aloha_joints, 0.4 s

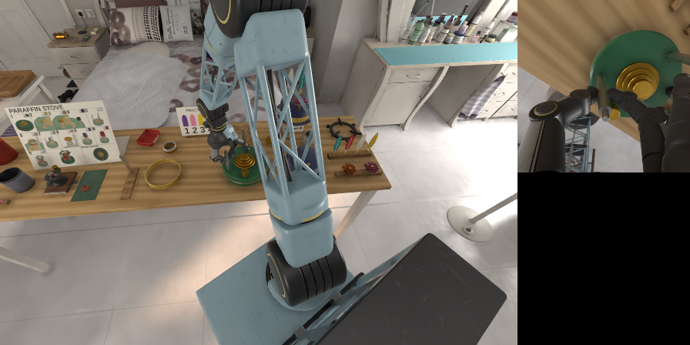R joints 14 28 7 120 -15 32 85, 614 -93 148, 2 -8 -100, 17 -98 8, 9, tips 0 -19 175, 30 106 172, 0 14 177, -30 95 176. Torso joints 567. Base. Camera 2 161 871, 50 -35 -79, -57 -82 0
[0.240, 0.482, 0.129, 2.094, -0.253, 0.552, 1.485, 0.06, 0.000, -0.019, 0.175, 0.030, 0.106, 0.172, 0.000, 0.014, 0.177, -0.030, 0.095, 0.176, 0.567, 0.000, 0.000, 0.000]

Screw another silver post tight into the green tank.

[0.070, 0.505, -0.071, 2.048, -0.070, 0.627, 2.141, 0.00, 0.000, -0.001, 0.167, 0.030, 0.106, 0.172, 0.000, -0.016, 0.162, -0.030, 0.095, 0.176, 0.566, 0.000, 0.000, 0.000]
